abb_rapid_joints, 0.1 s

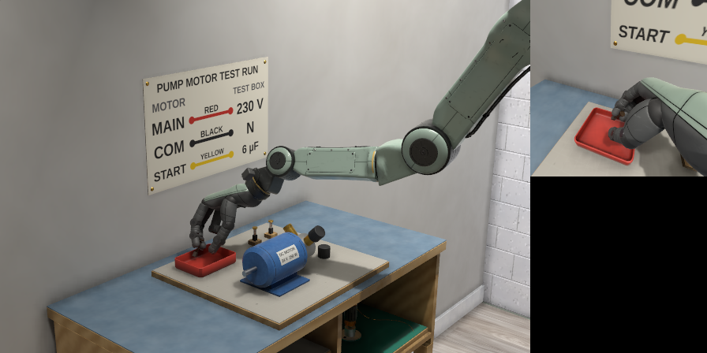R joints 3 26 56 24 -41 10, 776 66 62, 13 48 -87, 97 -26 0, 24, tips 19 36 148, 31 79 150, 8 79 149, -13 49 79. Torso joints 789. Base. Camera -63 1484 751, 42 -86 -30, -90 -44 0
MoveAbsJ [3.1,25.8,56.4,24.1,-40.6,9.6], vmax, fine, tool0;
g_MoveTo 24.1;
Set_thumb [19.5,36.1,148.4];
Set_index [30.7,79.3,149.6];
Set_middle [7.8,79.2,149.4];
Set_ring [-13.4,48.7,79.4];
Set_torso [789.1];
Set_base [0.0,0.0,0.0];

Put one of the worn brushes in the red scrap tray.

MoveAbsJ [3.6,25.2,59.1,23.7,-42.8,10.1], vmax, fine, tool0;
g_MoveTo 24.5;
Set_thumb [19.4,35.7,148.4];
Set_index [30.4,79.6,149.5];
Set_middle [8.8,79.2,150.4];
Set_ring [-13.4,48.7,79.5];
